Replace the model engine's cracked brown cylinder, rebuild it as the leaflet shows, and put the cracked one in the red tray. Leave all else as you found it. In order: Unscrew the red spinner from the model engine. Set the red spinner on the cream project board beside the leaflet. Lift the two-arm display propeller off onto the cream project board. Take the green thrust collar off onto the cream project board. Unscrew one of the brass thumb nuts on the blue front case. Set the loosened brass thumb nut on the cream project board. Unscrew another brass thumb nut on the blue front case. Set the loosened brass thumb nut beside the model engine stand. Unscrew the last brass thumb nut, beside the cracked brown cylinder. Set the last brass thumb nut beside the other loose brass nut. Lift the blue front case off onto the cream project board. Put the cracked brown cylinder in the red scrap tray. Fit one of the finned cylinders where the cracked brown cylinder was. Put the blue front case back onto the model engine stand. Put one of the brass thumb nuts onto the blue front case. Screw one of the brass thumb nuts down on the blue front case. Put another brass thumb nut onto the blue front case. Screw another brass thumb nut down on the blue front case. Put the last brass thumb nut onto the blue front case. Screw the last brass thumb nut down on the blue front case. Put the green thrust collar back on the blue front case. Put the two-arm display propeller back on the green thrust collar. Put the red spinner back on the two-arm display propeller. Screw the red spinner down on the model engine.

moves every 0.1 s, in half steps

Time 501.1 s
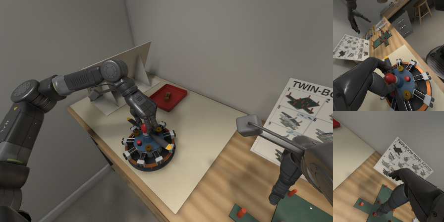C543 R551581286500600500566500575096t515488623i521606624m504606625r487607622l472604602e553572201 L470604341500600500417500556028t515476624i524433625m506433625r490457556l478458551e376571352

L498498499500404500500t500505500i500495500m500494500r500501502l500501502e451474484
L498498499501400498500t500503500r500501504l501503503
L500498497501400498500i500497500r500503505l501502505
L500500497500400500500r500501506e504460488
L501498498498398499500r500500504l500500502
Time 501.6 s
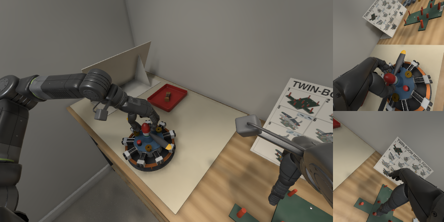C543 R551581285500600500566500575096t515488623i521606624m504606625r487607622l472604602e553572200 L469604341499600500403500475037t515480624i524427625m506427625r490460561l479461556e369563349

L501496498500394500500r500499503l500500502e547442489
L501496498500390500500r500500502
L498496499500388500500r500500502l500500502e587432480
L498498499500388500500
L498498499502386501500r500500501l501500502
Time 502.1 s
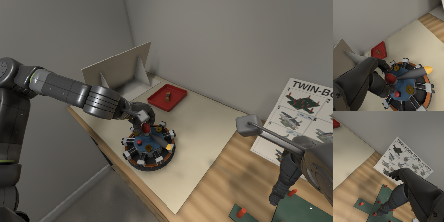C543 R551581285500600500566500575096t515488623i521606624m504606625r487607622l472604602e553572201 L470603341500600499464500407038t515480624i524427625m506427625r490459565l478461558e385548345

L500498497502384501500t500496500i500504500m500504500e609462471
L500500497499386502500t500495500i500505500m500505500e602456458
L498498499499394502500t500495500i500505500m500505500e587448444
L497496498500412500500t500496500i500505500m500505500e568458449
L497496498500444500500t500496500i500505500m500505500
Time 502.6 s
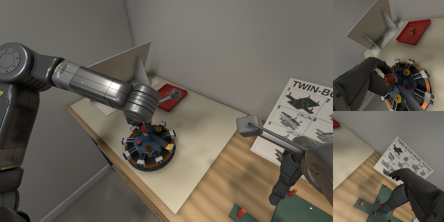C543 R552582285500600500566500575096t515488623i521606624m504606625r487607622l472604602e553572201 L470604341500600500553500415027t515475624i524433625m506432626r490459566l479461560e408537334

L498498499500494500500t500496500i500501500m500501500
L497500500500542500500t501499500i499502500m500503499
L496498499500582500500t501493498i499504499m500505498r500500499l500500499e442502518
L496500499500602500500t501488497i499507498m500508497r500500497l500500497
L497498498500610500500t499486496i499507498
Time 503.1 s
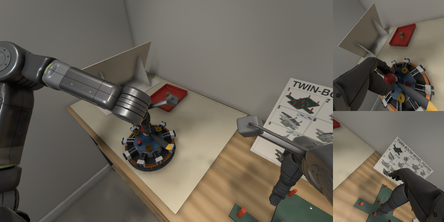C543 R551581285500600500566500575096t515488623i521606624m504606625r487607622l472604602e553572201 L470604341500600500518500402024t517473624i524435626m506434625r490459565l479461558e400537337

L497498500500614500500t499486496i499508498m500508497r500500497l501500497
L497498500500616500500t498486496r500500497l501499497
L497498500500612500500
L497498500498612499500i499507498r500500497l500500498e409568525
L497498500498608499500l500500498
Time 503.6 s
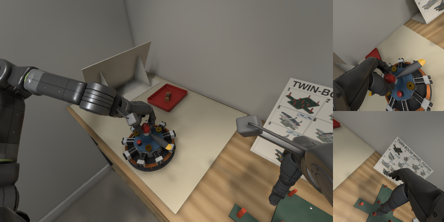C543 R551581285500600500566500575096t515488623i521606624m504606625r487607622l472604602e553572201 L470604341499600500435499424023t516473624i524436625m507434625r490459561l479460555e376551345

L497498500500602497500r500499497l500500498
L497498500500598497500e466554514
L497498500498596499500
L499498502500594500500r499499498l500499499
L499498502500600500500
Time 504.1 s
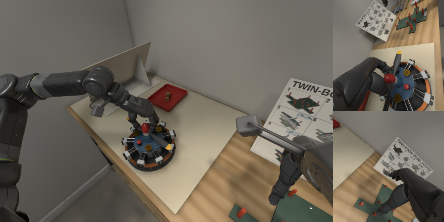C543 R551581285500600500566500575096t515488623i521606624m504606625r487607622l472604602e553572201 L470604341499600500400499508023t516473624i524436625m507434625r490458557l479460552e369563349

L499498502498606499500t499489497i499505498m499506498
L499498502498592499500t499496499i500502499m500502499r500500501
L500498500498572499500t500501500i500499500m500499500r501501501l500501501
L500498500498542499500
Lt499502500i500499500m500498500
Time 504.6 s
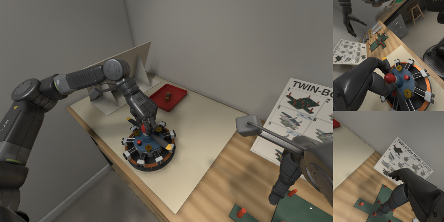C543 R551581286500600500566500575096t515488623i521606624m504606625r487607622l472604602e553572201 L470604341500600500428500570026t517475624i524434625m507433625r491459557l478460552e379570353

Lt499502500i500498500m500497500
Lt499505500i500494500m500495500r500500501l501500501
Lt499505500i499494500r500501503l501501504
Lt499503500m500497500r499501505l500501503
hold
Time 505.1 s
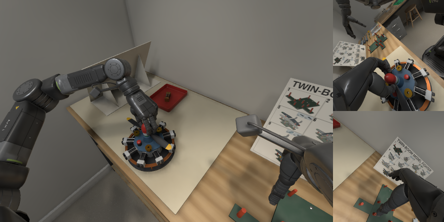C543 R551581286500600500566500575096t515488623i521606624m504606625r487607622l472604602e553572201 L470604341500600500429500571037t516480624i524427625m507428625r491460560l479461555e380570353

L498498496r500501503l500500502
Lr500500502
Lr500500502
Lr500500502l501500502
Lr500500502
Ll500500502
